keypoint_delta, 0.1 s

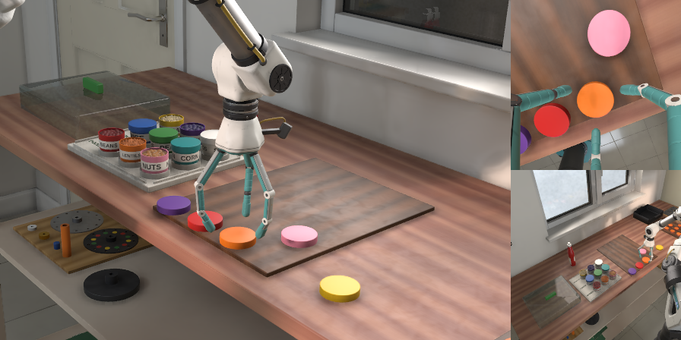R -16 627 1310, 0 100 0, -24 0 -97, 87, tips 0 -50 199, 43 25 199, -43 25 199. Base. Camera 1603, 1 37 93, 100 -2 0

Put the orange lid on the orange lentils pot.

R499508500499500495502500507t500505500i496497500m504497500 B500500500
